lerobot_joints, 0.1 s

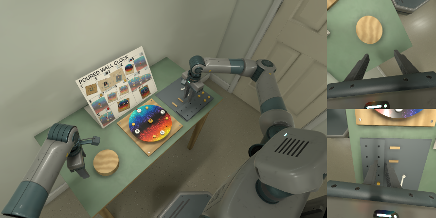R joints 79 62 -79 111 -94 93 -32, 547 -369 71, 0 0 -100, 99 -16 0, 25. L joints 106 49 -102 106 -80 87 -61, 586 285 155, 0 0 -100, -90 44 0, 80. Torso joints 649. Base. Camera 198 318 980, 35 -47 -81, -73 -68 8
{"right_j1.pos": 78.9, "right_j2.pos": 61.7, "right_j3.pos": -78.5, "right_j4.pos": 111.5, "right_j5.pos": -94.3, "right_j6.pos": 93.2, "right_j7.pos": -31.9, "right_grip.pos": 19, "left_j1.pos": 105.8, "left_j2.pos": 49.5, "left_j3.pos": -102.3, "left_j4.pos": 106.1, "left_j5.pos": -80.4, "left_j6.pos": 86.7, "left_j7.pos": -60.6, "left_grip.pos": 63, "t1.pos": 649.4, "forward.pos": 0.0, "left.pos": 0.0, "turn_left.pos": 0.0}

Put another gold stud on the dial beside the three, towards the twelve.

{"right_j1.pos": 78.2, "right_j2.pos": 68.0, "right_j3.pos": -78.5, "right_j4.pos": 108.6, "right_j5.pos": -94.0, "right_j6.pos": 91.7, "right_j7.pos": -36.4, "right_grip.pos": 19, "left_j1.pos": 105.8, "left_j2.pos": 49.4, "left_j3.pos": -102.3, "left_j4.pos": 106.1, "left_j5.pos": -80.4, "left_j6.pos": 86.8, "left_j7.pos": -60.5, "left_grip.pos": 63, "t1.pos": 648.8, "forward.pos": 0.0, "left.pos": 0.1, "turn_left.pos": 0.0}
